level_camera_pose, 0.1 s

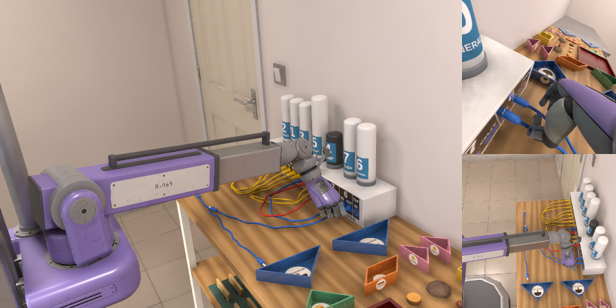R 241 730 1208, 18 95 25, 42 16 -90, 5, tips 18 31 104, 18 65 105, 6 36 86, -9 31 79, -18 32 70. Base. Camera 767, -4 38 92, 99 11 0
R560682552518595525542516410005t500500500i500500500m500500500r500500500l500500500 B500500500

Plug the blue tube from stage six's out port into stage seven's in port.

R559681551518595525541516410007t500499500i500501500r500500499
